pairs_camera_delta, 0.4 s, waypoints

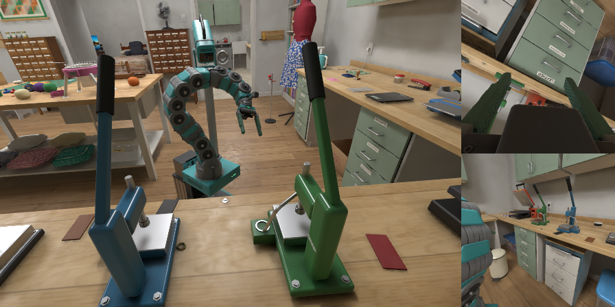R 95 -96 967, 16 88 -45, 88 7 46, 80. Camera 1237, -5 -87 -50

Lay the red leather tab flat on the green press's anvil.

position x=+61 y=+54 z=-129 rotation rx=+4.4 ry=+9.8 rz=+2.9
